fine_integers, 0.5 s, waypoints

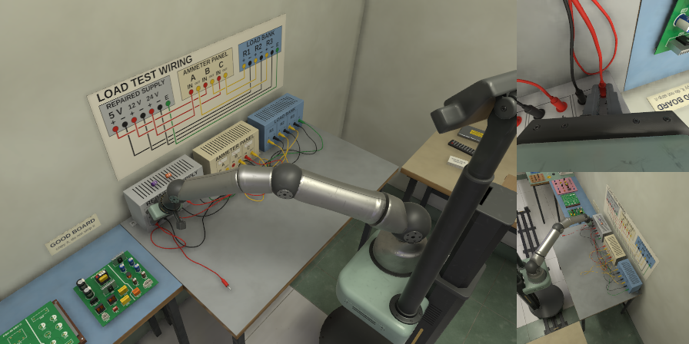R 741 427 859, 50 24 -83, 0 96 28, 10. Base. Camera -112 799 1868, 51 -54 -67, -73 -68 -1
74053,42698,85903,974,25999,3659,1033,0,0,0

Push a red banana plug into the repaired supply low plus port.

74048,42696,85902,965,25976,3671,2632,-1,6,1
